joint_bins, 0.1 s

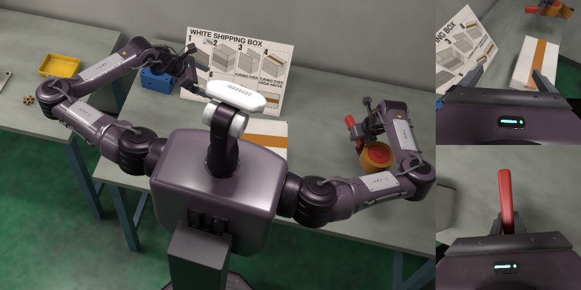R joints 73 56 -89 73 -56 1 72, 597 -352 183, 27 18 -94, 55 -84 0, 22. L joints 75 74 -77 111 -46 17 -113, 526 185 360, 33 -66 -67, -89 -45 0, 109. Torso joints 931. Base. Camera -508 -142 1639, 53 14 -84, 30 -95 3

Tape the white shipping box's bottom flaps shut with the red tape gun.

129 128 128 129 127 128 129 0 130 128 127 128 128 128 128 254 124 128 128 128
